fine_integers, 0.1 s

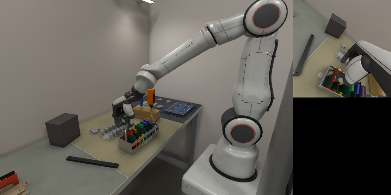R 526 166 121, -1 0 -100, 99 12 -1, 29, tips 21 31 176, 21 101 178, 9 61 105, -14 58 94, -31 56 84. Base. Camera -31 611 494, 64 -71 -30, -74 -67 -1
52612,16605,12139,-20768,-23487,37,2870,2102,3105,17634,2146,10090,17836,854,6120,10485,-1443,5751,9358,-3070,5591,8413,0,0,0

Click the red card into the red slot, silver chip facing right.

52424,16404,10434,-20828,-23514,25,2633,2151,3296,17650,2121,10040,17827,835,6149,10528,-1448,5757,9387,-3032,5593,8411,1,19,1
